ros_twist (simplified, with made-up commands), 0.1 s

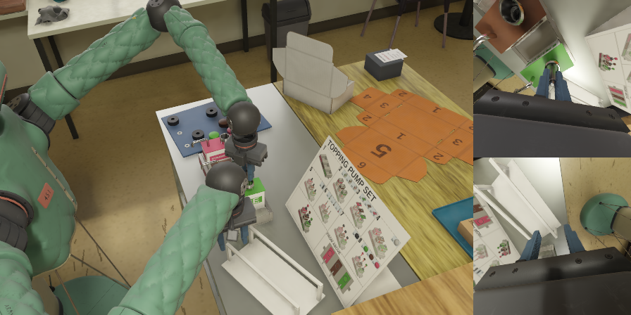R 640 -301 201, 0 0 -100, -99 -17 0, 46. L 719 -49 168, 0 0 -100, 79 -61 1, 12. Camera 597 -959 1082, 8 73 -68, 99 -16 -6

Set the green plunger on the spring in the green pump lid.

right_twist: {linear: {x: 0.000, y: 0.000, z: 0.000}, angular: {x: 0.00, y: 0.00, z: 0.00}}
right_gripper: {position: 0.046}
left_twist: {linear: {x: 0.000, y: 0.000, z: 0.000}, angular: {x: 0.00, y: 0.00, z: 0.00}}
left_gripper: {position: 0.026}
